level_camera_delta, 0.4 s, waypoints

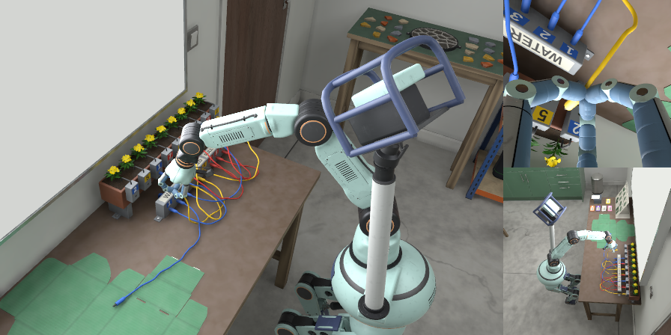R -168 1074 1096, -26 96 11, -37 0 -93, 0, tips 0 -10 133, 3 4 133, -7 4 133. Base. Camera 1228, 5 65 75, 100 -8 0

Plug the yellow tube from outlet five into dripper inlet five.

R477525533500509501531t500525476i469480457m527483464 B500500500
